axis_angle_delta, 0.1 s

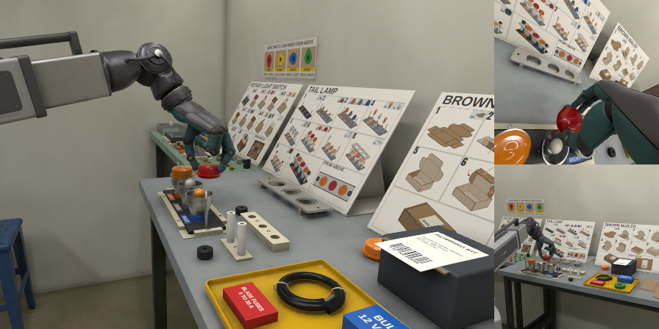R 635 298 102, 2 0 -100, 98 -21 2, 41, tips 16 17 122, 24 73 123, 6 72 123, -8 28 64, -17 31 56. Base. Camera 638 -459 282, 10 97 -23, 100 -9 3

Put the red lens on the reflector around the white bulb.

position: -3.3 0.4 0.1; rotation: -0.03 0.09 1.00 7.5; gripper: 2.6; thumb: 0.1 1.5 -0.3; index: -0.1 -0.8 -0.1; middle: 0.1 -0.7 -0.2; ring: 0.0 0.0 -0.1; little: 0.0 0.0 0.1
base: 0.0 0.0 0.0
